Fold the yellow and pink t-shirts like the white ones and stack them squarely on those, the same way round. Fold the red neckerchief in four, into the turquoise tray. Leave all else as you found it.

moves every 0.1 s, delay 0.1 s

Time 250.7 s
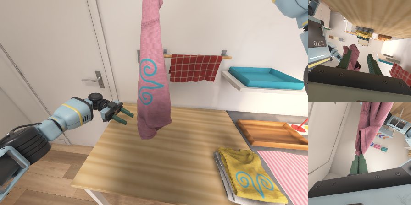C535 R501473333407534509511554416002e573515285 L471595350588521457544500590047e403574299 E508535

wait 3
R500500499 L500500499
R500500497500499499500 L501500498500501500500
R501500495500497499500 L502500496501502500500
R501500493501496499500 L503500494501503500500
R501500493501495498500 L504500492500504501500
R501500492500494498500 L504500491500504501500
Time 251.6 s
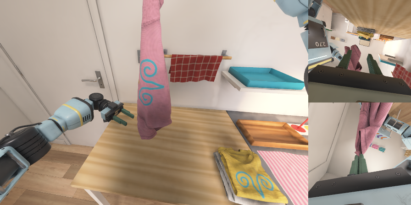C535 R501473331407536505517554418002e573514284 L472595347586522454547500588047e403574299 E508535

R501500490500494498500 L504500491500504500500
R502501490500494498500 L504500491500504500500
R502500490500494498500 L505500491500505500500
R502499491500494498500 L504500491500505501500
R501500491500494498500 L504500491500505501500
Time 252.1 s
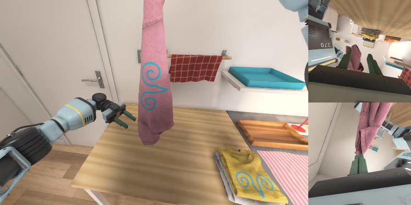C535 R502473325408539494528553420002e571512284 L475595342582522447555500584047e404575299 E508535

R501500491500494499500e499495498 L504500491500504500500
R501500491500494499500 L504500491500504500500
R502500491500494499500 L504500491500505500500
R501500490500494499500 L504500491500505499500
R501500491500494500500 L504500491500505499500
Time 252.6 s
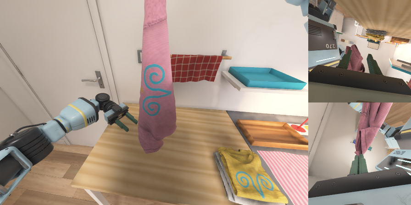C535 R503473321410541485537553423002e570510283 L477595338577523441561500579047e404575299 E508535

R501500491500494500500 L504500491500504500500
R502500491500494500500 L505500491499504500500
R502500491500494499500 L504500491499505500500
R502500491500494499500 L504500491499505499500
R501500490500493500500 L504500491500504499500
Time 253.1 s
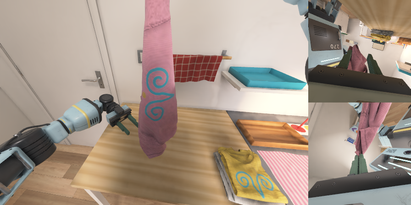C535 R503473316413542476545552428002e568509283 L479594333572522434568500574047e406576299 E508535

R501500491500493501500 L504500491500504499500
R501500491499494501500 L504499491499505499500e502498502
R502501491499494500500 L504500491499505499500e503498502
R502501491500494500500 L505500491499504499500
R501499491500494501500 L505500491499504499500
